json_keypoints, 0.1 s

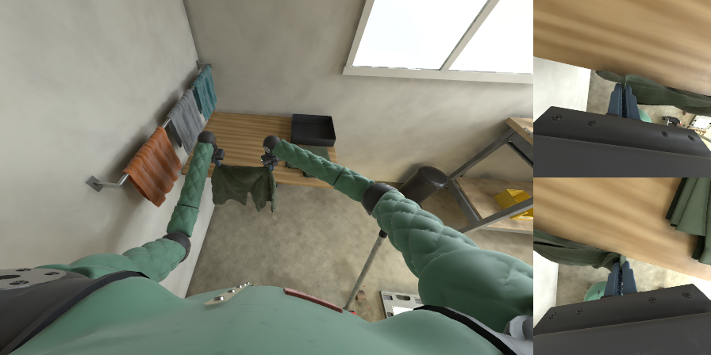R 820 47 902, 14 0 -99, 49 -87 7, 4. L 821 367 901, 14 -1 -99, 0 -100 1, 4. Base. Head 6 52. Camera 142 10 1685, 61 6 -79, 10 -100 0
{"right": {"points": [802.8, 47.2, 1020.5, 814.2, 57.7, 900.9, 825.9, 36.9, 902.6]}, "left": {"points": [804.2, 368.0, 1019.6, 820.8, 355.0, 900.9, 820.9, 378.8, 900.7]}, "base": [0.0, 0.0, 0.000], "head": [0.098, 0.902]}

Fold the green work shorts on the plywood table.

{"right": {"points": [816.1, 47.3, 1010.4, 818.0, 55.0, 890.2, 827.9, 37.6, 891.0]}, "left": {"points": [816.4, 367.7, 1009.2, 823.4, 354.9, 889.4, 823.5, 380.5, 889.4]}, "base": [-0.2, 0.0, 0.000]}
